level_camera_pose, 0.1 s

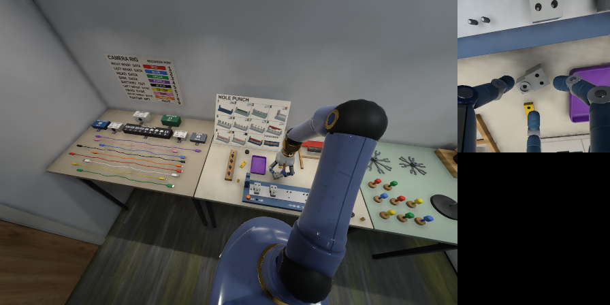R 267 721 448, 0 100 -1, -66 1 75, 57, tips 0 -37 147, 32 18 146, -32 18 147. Base. Camera 790, 0 79 62, 100 0 0
R567680362500600499434501575057t500500500i500500500m500500500 B500500500

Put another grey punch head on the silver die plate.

R567681362500600500434500575057
